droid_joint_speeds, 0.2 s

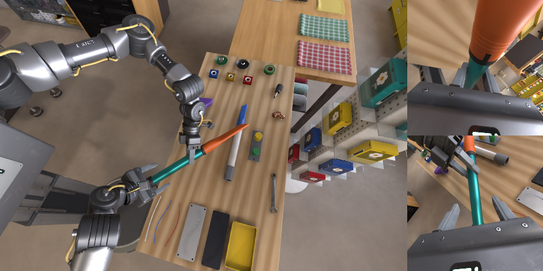R joints 58 -2 -80 103 -55 -52 -66, 419 198 1036, 35 63 -70, 76 -62 -18, 75. L joints 67 60 -88 96 -48 18 -25, 495 302 981, 7 -64 -77, 49 -65 59, 34. Torso joints 880. Camera 624 105 1697, -13 39 -91, 97 26 -2

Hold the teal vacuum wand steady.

[-0.06, -0.06, -0.08, -0.19, 0.10, 0.01, -0.08, 0.32, -0.10, 0.06, 0.07, 0.14, 0.14, -0.10, 0.24, 1.00, 0.000]
